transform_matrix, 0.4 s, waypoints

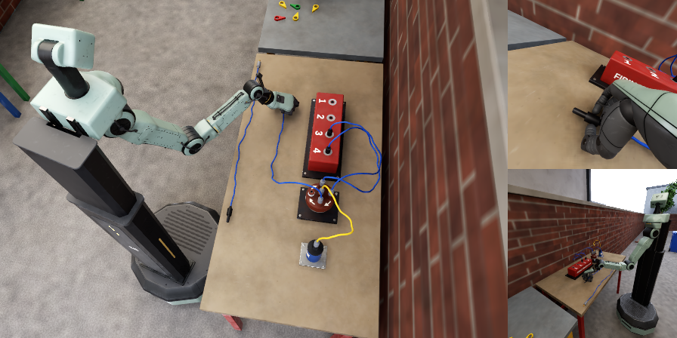R 668 -362 858, 25 6 -97, 31 -95 2, 13, tips 22 33 129, 23 79 131, 8 52 90, -14 48 80. Base. Camera -394 -768 2345, 42 24 -88, 41 -91 -6
matrix: 0.915 0.314 0.254 0.668 0.309 -0.949 0.060 -0.362 0.260 0.024 -0.965 0.858; gripper: 0.013; thumb: 0.022 0.033 0.129; index: 0.023 0.079 0.131; middle: 0.008 0.052 0.090; ring: -0.014 0.048 0.080
base: 0.000 0.000 0.000

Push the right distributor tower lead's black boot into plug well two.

gripper: 0.005; thumb: 0.022 0.038 0.129; index: 0.024 0.071 0.131
